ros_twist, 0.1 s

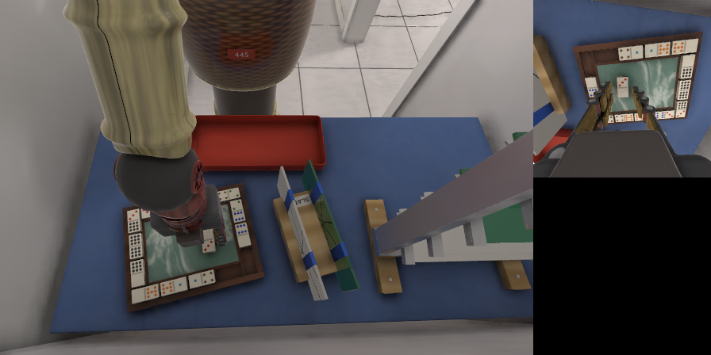R 590 -77 827, 1 1 -100, 14 -99 -1, 40. Base. Camera 719 15 1374, -41 5 -91, 5 100 4

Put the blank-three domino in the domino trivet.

twist: {linear: {x: -0.002, y: -0.003, z: -0.005}, angular: {x: 0.00, y: 0.00, z: 0.00}}
gripper: {position: 0.040}
cmd_vel: {linear: {x: 0.000, y: 0.000}, angular: {z: 0.00}}
